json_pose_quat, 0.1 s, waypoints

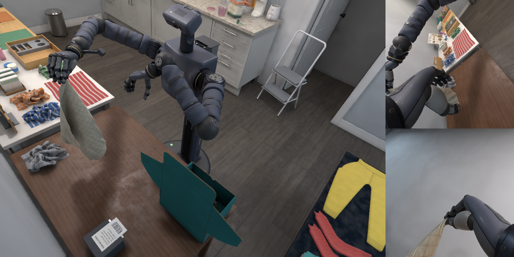R 655 -33 532, 61 55 -57, 42 39 82, 0, tips 15 43 126, 21 52 126, 5 47 126, -13 47 122, -28 49 110. L 388 46 402, 27 1 -96, -20 98 -5, 63, tips 15 -8 124, 21 -86 125, 4 -86 125, -12 -86 122, -27 -88 109. Base. Camera 868 768 1057, -55 -44 -71, -70 71 11
{"right": {"position": [0.655, -0.033, 0.532], "rotation": [0.188, 0.358, 0.812, 0.421], "gripper": 0.000, "thumb": [0.015, 0.043, 0.126], "index": [0.021, 0.052, 0.126], "middle": [0.005, 0.047, 0.126], "ring": [-0.013, 0.047, 0.122], "little": [-0.028, 0.049, 0.110]}, "left": {"position": [0.388, 0.046, 0.402], "rotation": [0.134, -0.103, 0.986, -0.009], "gripper": 0.063, "thumb": [0.015, -0.008, 0.124], "index": [0.021, -0.086, 0.125], "middle": [0.004, -0.086, 0.125], "ring": [-0.012, -0.086, 0.122], "little": [-0.027, -0.088, 0.109]}, "base": [0.000, 0.000, 0.000]}

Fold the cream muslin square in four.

{"right": {"rotation": [0.187, 0.355, 0.813, 0.423], "thumb": [0.018, 0.070, 0.114], "index": [0.020, 0.035, 0.119], "middle": [0.005, 0.041, 0.122], "ring": [-0.013, 0.048, 0.122], "little": [-0.027, 0.049, 0.109]}, "left": {"position": [0.388, 0.047, 0.402], "gripper": 0.062}}
